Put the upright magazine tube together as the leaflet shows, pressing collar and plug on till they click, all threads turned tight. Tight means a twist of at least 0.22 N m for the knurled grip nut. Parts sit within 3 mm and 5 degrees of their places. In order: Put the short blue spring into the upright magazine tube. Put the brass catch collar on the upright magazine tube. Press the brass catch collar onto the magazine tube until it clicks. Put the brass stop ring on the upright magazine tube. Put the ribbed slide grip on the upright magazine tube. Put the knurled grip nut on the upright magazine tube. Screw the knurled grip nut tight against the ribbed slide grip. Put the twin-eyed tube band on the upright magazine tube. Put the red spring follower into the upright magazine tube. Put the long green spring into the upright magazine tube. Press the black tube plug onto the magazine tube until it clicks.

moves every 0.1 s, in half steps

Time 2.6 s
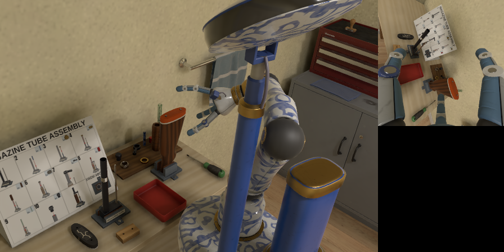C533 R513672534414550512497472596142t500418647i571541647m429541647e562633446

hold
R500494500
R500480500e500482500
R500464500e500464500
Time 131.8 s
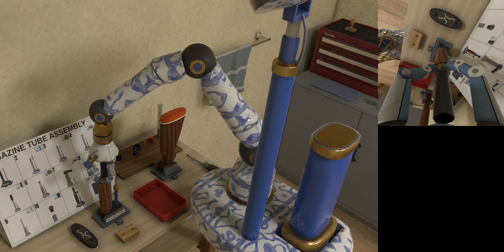C533 R447728517500600500438500578027t500480645i522508646m482511646e515620517

Ri471493486
Rt500514493i478494490m518488489
R500498503t500505498i492498497m507496497
R501498504500492500500t500499500i501500500m500501500
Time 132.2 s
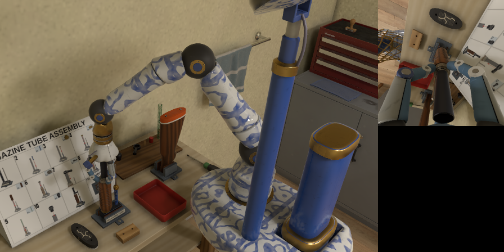C533 R447728517500600500437500578028t500479646i523509646m482511646e515620517

R501498504500454500500t500499500i501500500m499501500
R500498503500412500500t500499500i501501500m499501500
R500498503500390500500t500498500i501501500m498501500
R500500500500386500500t500497500i502501500m497502500
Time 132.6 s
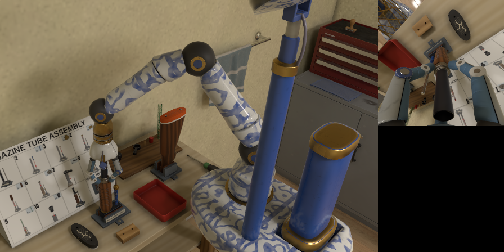C533 R447727518500600500407500537033t500477646i525511646m480512646e515620521

R503500500500384500500i502500499
R501500499500392500500t500501500i496502500m502499500
R500500500500432500500t500503501i495501501
R500500500500480500500
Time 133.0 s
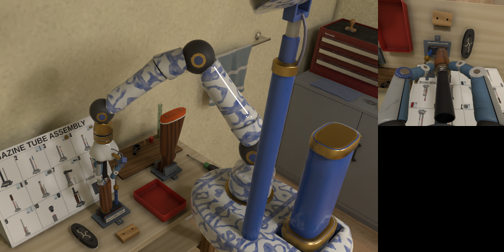C533 R447727518500600500406500466032t500477646i523512647m479512647e515621526

R500500500500540500500t500503500i496499500m499501500
R500500500500586500500t500502499i495498498m504498499
R500500500500610500500t500508496i487494494m513493494
R500498500500614500500t500515492i478489488m522487488
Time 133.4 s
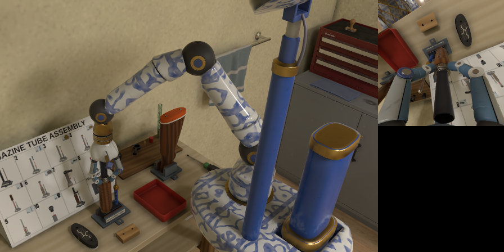C533 R447728517500600500404500526028t500480645i522510646m481512646e515620522

R501498501500614500500t500519490i473487484m525485484
R501498501500608500500t500518491m524485485
R500496503500568500500m523485486
R500496503500526500500m522485486
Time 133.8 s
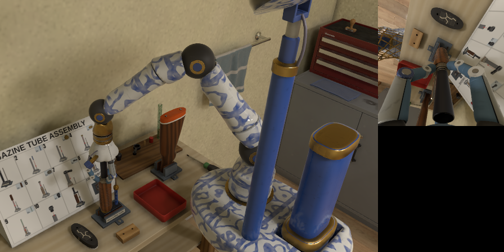C533 R447728517500600500436500577027t500480645i523508646m483511645e515620517

Rt500516492i474491487m519486488
Rt500518491i472490485m521485486
Rt500514493i479492489m516488490
R500496503500500500500t500505498i492497497m506496497
R500498503500494500500t500499500i501500500m500501500
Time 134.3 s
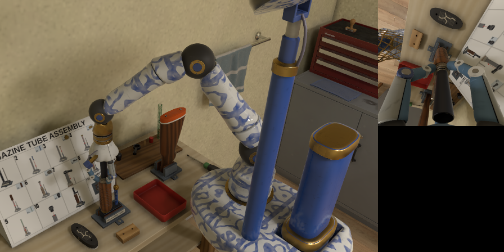C533 R447728517500600500437500577027t500480645i523509646m483511645e515620517

R501498501500456500500t500499500m499501500
R501498501500412500500t500499500i501501500m499501500
R501498501500390500500t500498500i502501500m498501500
R500500500500386500500t500497500i502501500m498502500
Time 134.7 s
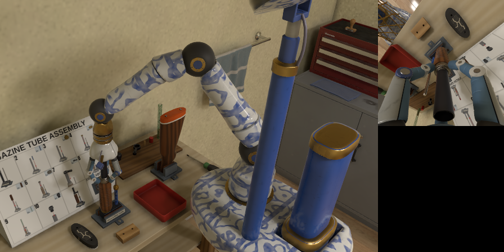C533 R447727518500600500407500537033t500477646i525510646m481512646e515620521

R500500500500384500500t500498500
R500500500500392500500t500501501i496502500m501499501
R500500500500432500500t500503501i494501500m502497501
R500500500500480500500t500504500
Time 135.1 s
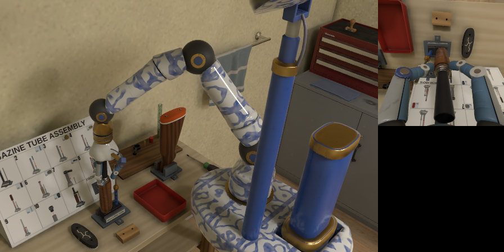C533 R447727518500600500405500467033t500477647i524512647m479512647e515621526

R500498500500540500500t500503500i495498500m499500500
R500498500500586500500t500503499i496498499m505497498
R500500500500610500500t500508496i488494494m513492493
R500500500500614500500t500515493i479490489m522487488
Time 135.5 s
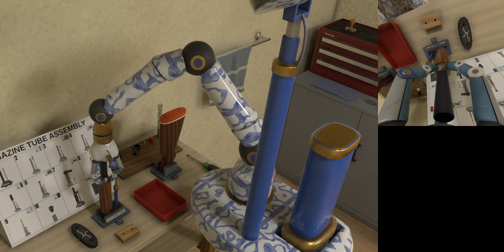C533 R447727517500600500400500506030t500479646i523511647m480512647e515620522

R500498500500614500500t500516492i476490488m522487488
R501498501500608500500t500518491i474490486m523487487
R500498503500570500500t500516492i474493488m519487489
Rt500517491i471496486m519483487
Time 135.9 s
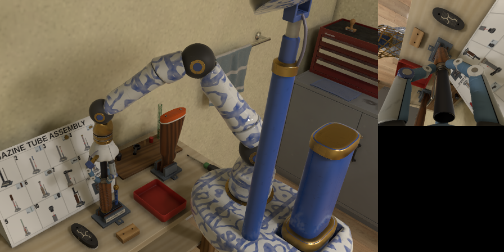C533 R447728517501600500433501574027t500481645i524505646m485514646e515620517

Ri471499487m517482488
R499498501501500501500i471500487m516481488
Rt500516492
Ri471500487
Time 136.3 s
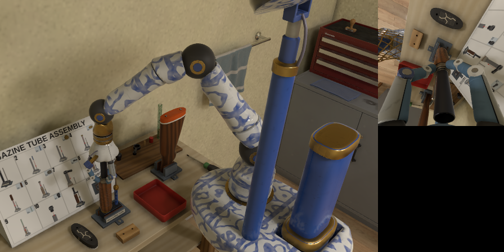C533 R447728517500600500436500577027t500481645i524506646m484513646e515620517

Rt500512494i478496490m513486491
R499498504500502500500t500504498i492499498m505495498
R499498504500496500500t500499500i501500500m500501500
R500498503500456500500i501501500m499501500
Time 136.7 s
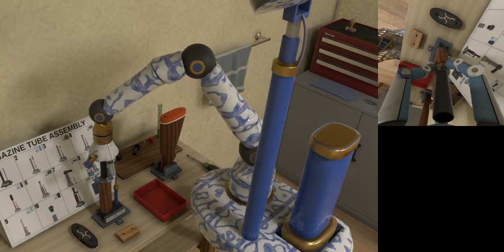C533 R447728517500600500436500577029t500479646i525506646m483512646e515620517

R501498501500412500500t500499500i501502500m499502500
R501500501500388500500i501501500m499502500
R500500500500386500500t500495500i504503500m495503500
R500500500500386500500t500494500i503506500m494502500
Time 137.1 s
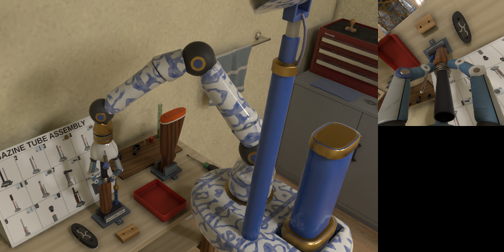C533 R447727518500600500404500526033t500477646i526508646m481514646e515620522

R500500500500394500500i500506500m495500500
R500500500500430500500t500497500i498504500m497499500
Rm498499500
Ri498501500
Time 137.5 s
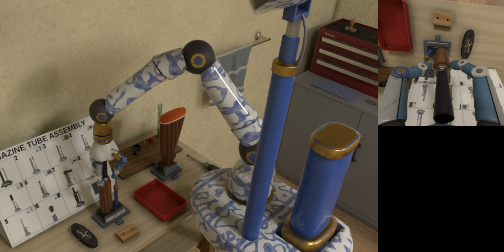C533 R447727518500600500406500466042t500471646i527514646m476515646e515621526

Rt500502500i497500500m502498500
Rt500507500i493497500m507496500
Rt500511500i490495500m510494500
Rt500511500i490494500m510495500
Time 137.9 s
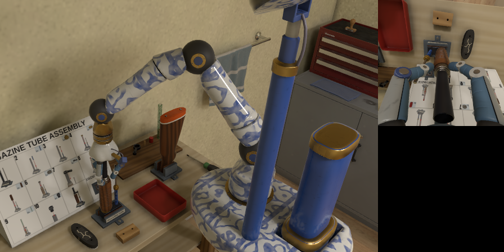C533 R447727517500600500406500466034t500475646i523513647m478512647e515621526

Rt500501499i496498498m504498498
Rt500513492i479488487m521488486
Rt500525483i464480472m536480471
Rt500531479i459478464m541477463
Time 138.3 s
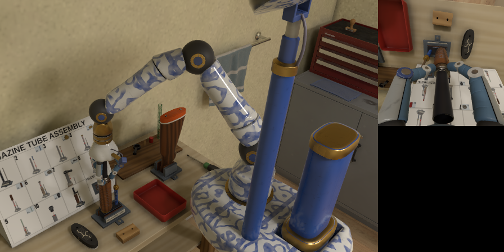C533 R447728517500600500406500466027t500480645i520510646m481510646e515621526

Ri460479466m540478465
R501496501500508500500t500529481
R501496501500516500500
R501496501500520500500t500528482i460480467
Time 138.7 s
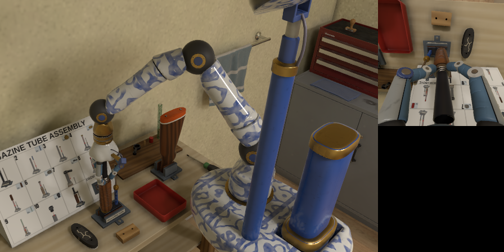C533 R447728517500600500404500471026t500481644i521509645m481511646e515621525

R500496500499520499500
R500496500499520499500i458483467
R501496499500520500500
R501496499500520500500i457485466m537475466
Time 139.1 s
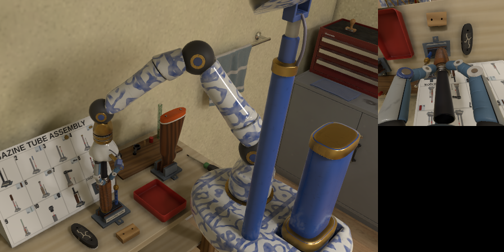C533 R447728518500600500401500486026t500481644i522506645m483513645e515621524

R501496499501522499500
R500496500501522499500i456487466m535473466
R500496500500522500500i455489466m535472466
R500496500500522500500
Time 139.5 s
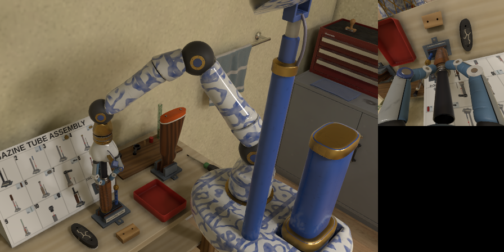C533 R447728518500600500400500501026t500482644i523505645m484514645e515621523

R500496500500522500500i454490466m534470466
R500496500500522500500
R500496500500522500500i454491466m534470465
R500496500500522500500
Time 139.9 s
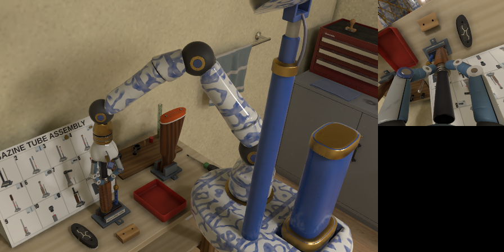C533 R447728517500600500401500515026t500482644i522505645m484514645e515621522

R500496500500522500500i453492466m534469465
R501496501500522500500
R501496501500522500500t501527483i453493466m534468464
R501496501500522500500
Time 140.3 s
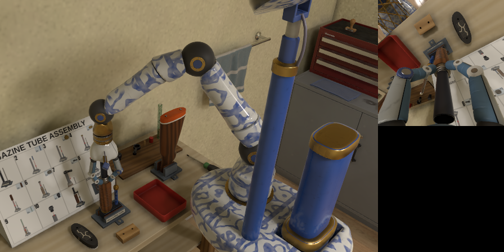C533 R447728517500600500404500529026t500482644i522506645m484513645e515620521

R500496503500522500500t501527483i452494466
hold
R501496501500508500500t501527483m533468464
hold
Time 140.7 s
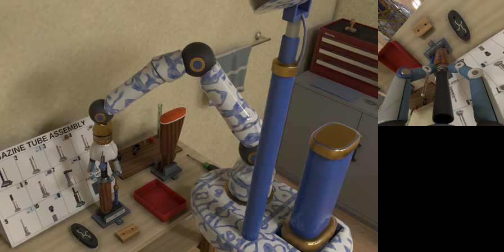C533 R447728517500600500407500538026t500481644i516516645m481510645e515620521

Rt501528482i460482467m535472465
R501498501500500500500i464479469m537474466
hold
Rt501529481i466478470m538476466
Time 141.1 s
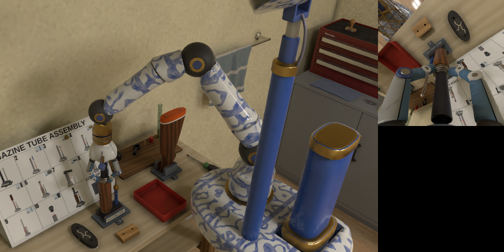C533 R447728517500600500407500538026t500480644i512518644m479507645e515620520

Ri467477470
R501500501500500500500i467476470m539478466
hold
Ri468475471
hold
R500500500t500530481i469473471m540479466
hold
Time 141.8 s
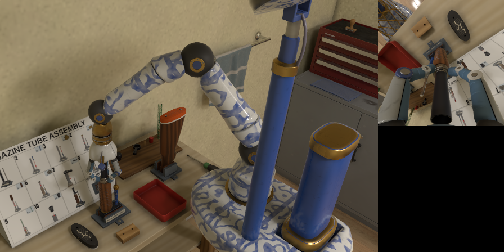C533 R446728517500600500407500538026t500480644i513516644m479507645e514621520

Ri470473471m540480466
hold
Ri470471471m541481466
R501498501t500518491i480484487m526488485
R504498504500504500500t500502499i498498499m503498499
R504496504500506500500t500499500i500501500m499500500
Rt500499500i500500499m499500500
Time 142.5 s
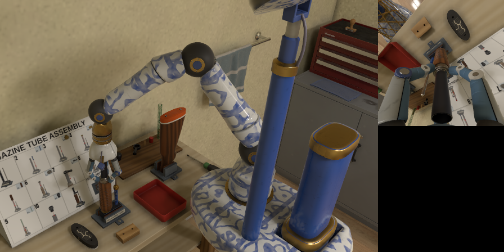C533 R447727517500600500408500540030t500478645i516518645m478509646e515620520

R504498504500480500500t500498499i500500499m498499499
R503500503500440500500t500498500i500500499m498500500
R501500501500410500500t500497500i500500499m497501500
R501500499500396500500t500499500m498501500
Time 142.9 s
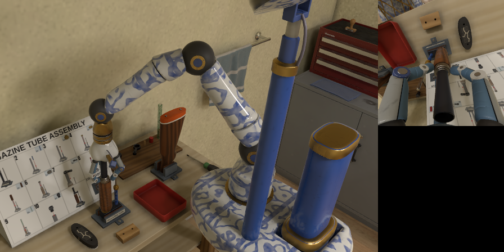C533 R447728518500600500400500495035t500475645i517520645m476508646e515621523

R501498499500414500500
R500498500500454500500t500501500i500498499
hold
Ri500498499
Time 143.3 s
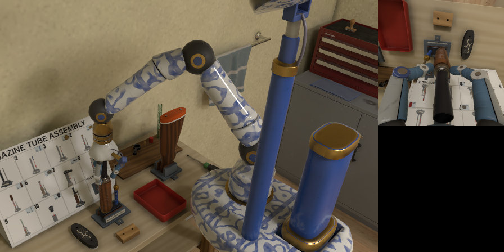C533 R447727517500600500406500465035t500476644i517519644m475509645e515621526

Rt500500502i508494502m505503501
Rt500505502i508495502m510500501
Rt500508502m511498501
Rt500500499i498497499m504500498
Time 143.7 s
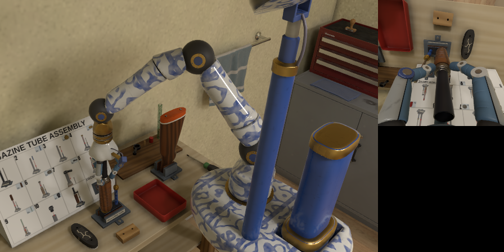C533 R447727518500600500406500466031t500480647i524514646m480510648e515621526

Rt500509494i482489492m517492490
Rt500522485i467481479m532483475
Rt500530480i461478468m539478465
Rt500528481i462479469m539480466
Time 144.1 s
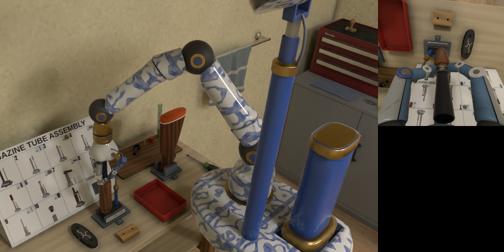C533 R447728518500600500406500466025t500482644i520511644m481507645e515621526

R501498499500504500500t500527482m539481468
R501498499500512500500m539483469
R501496499500518500500
R501496499500520500500t500526483
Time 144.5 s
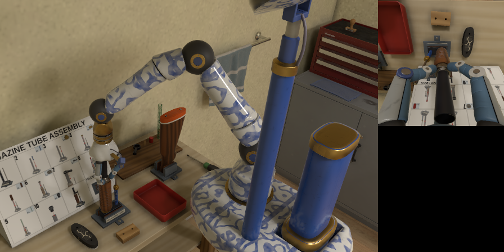C533 R447728518500600500403500474025t500482643i522510644m482509645e515621525

R501496496500518500500
R501496496500514500500
R501496496500510500500i459482469m537480469
R501496496500508500500
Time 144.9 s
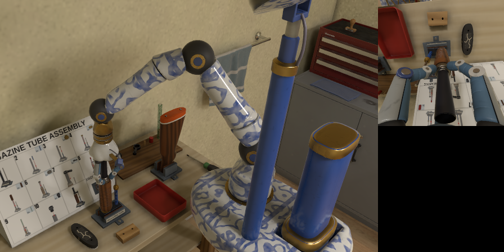C533 R447728518500600500402500483025t500482643i523509644m483510645e515621525

R501496496500508500500
R501500499500500500500i458484468m536479469
hold
R501498499
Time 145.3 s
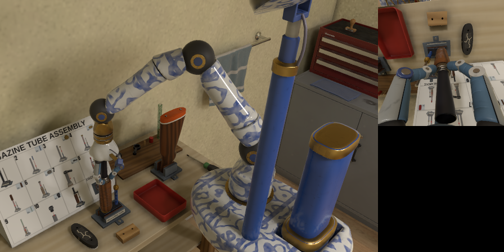C533 R447728518500600499402500483025t500482643i523509644m483510644e515621525

hold
Rt500526484i457485468m535478469
Rt500525485i458484469m534479472
R500498497t500513494i478491489m518489489
R500498494501504499500t500499500i500499500m501500500
R499498493i501500500m500501500
Rt500499499i501501500m499500500
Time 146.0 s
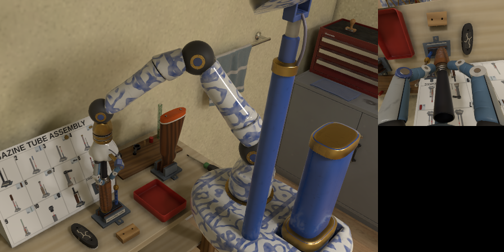C533 R447728518500600500401500484030t500479644i524509645m481512646e515621524

R500500494500494500500t500499499i501501500m500500499
R500500497500484500500m500500499
R500500497500476500500
R499500499500474500500i499500500m502501499
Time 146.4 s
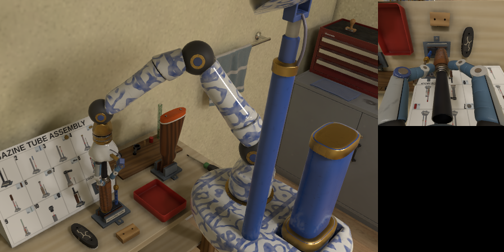C533 R447728517501600500404501472033t500478643i525510645m478511645e515621525

R500500500500480500500
Rm504501499
hold
Rt500498501i501503501m499502501
Rt500499503i496502502m497501501
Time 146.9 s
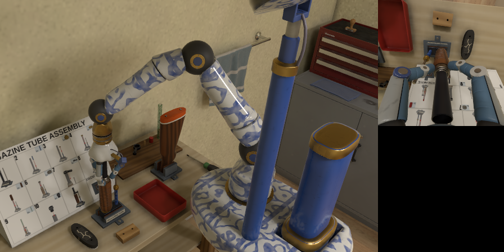C533 R447728517500600500406501466034t500477644i524511645m478513646e515621526

Rt500505503i491499501
Rt500507502i490497501m498500501
Rt500505498i491495496m510494497
Rt500516490i477487485m526485487
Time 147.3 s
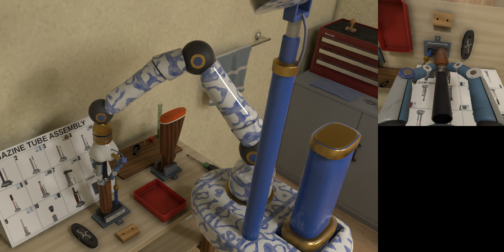C533 R447728517500600500406500466029t500479647i519511647m479512646e515621525

Rt500528481i465479470m537478473
R500498500t500530480i463479468m537479471
Rt500524486i468482476m530483480
R500498500501504501500t500525485i466481474m532481478
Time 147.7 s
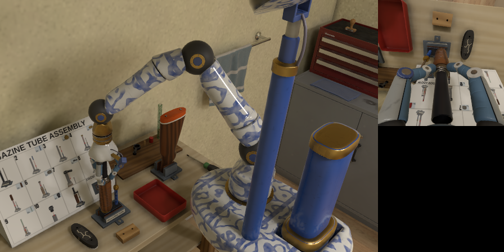C533 R447728517500600500406500466027t500480645i519510646m480512645e515621526

R500498500501512501500t500528482i463479469m535479473
R500498500500518500500t500525485i466481474m531481478
R500498500501522499500t500528482i463480469m534479473
R501498499501522499500t500531479i459479464m536476469
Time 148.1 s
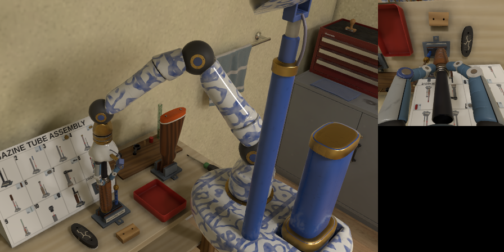C533 R447728517500600500402500479027t500480645i521508646m482513645e515621525

R501498499501522499500
R500498500500522500500m535474469
R500498500501520501500i458481464m534473469
R500498500503520500500
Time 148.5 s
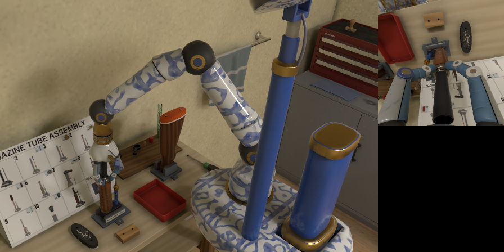C533 R447728517500600500400499493026t500481645i521506646m484516645e515621524

R500498500501522499500i457484464m533471469
R500498500501522499500
R500496500500522500500t501530480i457486464m532468469
R500496500500522500500
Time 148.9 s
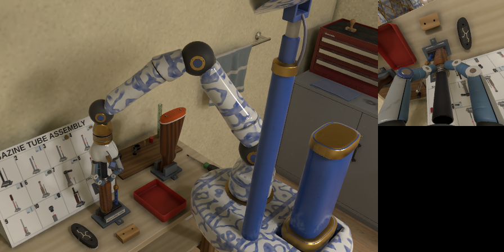C533 R447728517500600499400500508026t500481644i521504646m485517645e515621523

R500496500503522500500t501530480i456488464m530466468
R500496500503522500500t501530480m529465468
R500498500500522500500t501530480i454490463m530465468
R500498500500522500500t501529480i453492463
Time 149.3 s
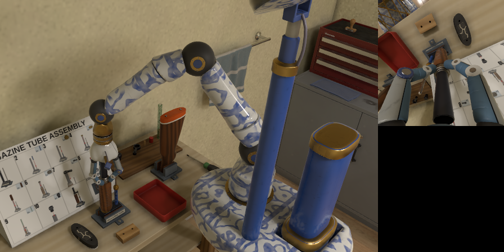C533 R447728517500600499403500523026t500482644i522502646m484515645e515620522

R500496500501522499500t501529481m530466468
R500496500501518499500t501529481i452494463
R499496501500514500500t501529482m529465468
R499496501501512501500t502529481i451495462m529464467
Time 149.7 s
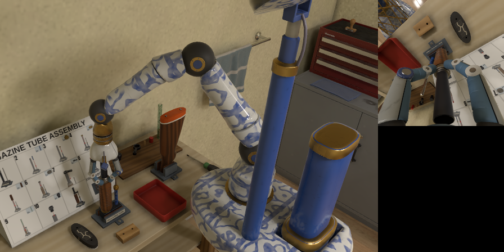C533 R447728517500600499405500532026t500482644i522502645m483515645e515620521

R499496501503510500500t502529481
R500500500500500500500t502529481i451496462m529463467
Rt502529482i451497462
Rt502529482i451497462
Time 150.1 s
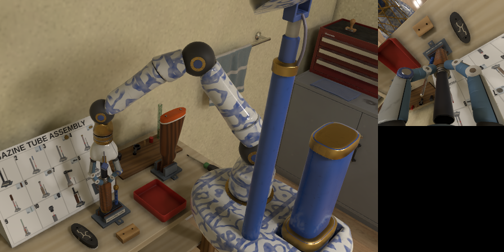C533 R447728517500600499405500532026t500482644i522503646m482513645e515620521

Rt502529482
Rt502529482i451497462
Rt502527483i452496462
Rt501514493i469494482m520481487
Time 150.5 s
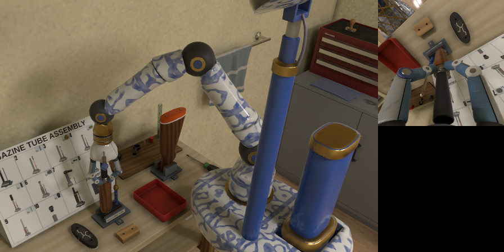C533 R447728517500600499405500532026t500482644i521504646m480512645e515620521

Rt500499500i500499500m501501500
Ri501500500m500501500
Rt500499500i502501500m499501500
Rt500499500i501501500m499500500
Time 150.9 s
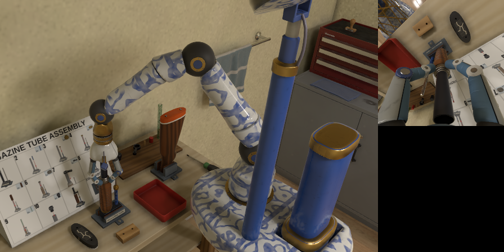C533 R447728517500600499406500533031t500479645i524504646m479514646e515620521

Rt500497500i502502500m498501500
Rt500492501i505507500m494503501
Rt500492501i504510500m493502500
Rt500494501i502508500m496501500
Rt500497501m498500500
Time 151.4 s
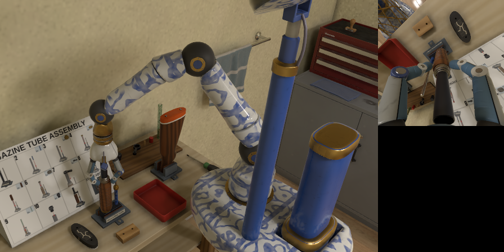C533 R447728517500600499406500533044t500471646i527513646m473516646e515620521

R500484500i500502501
R500464500
R500444500
R500432500i499501500m500500501
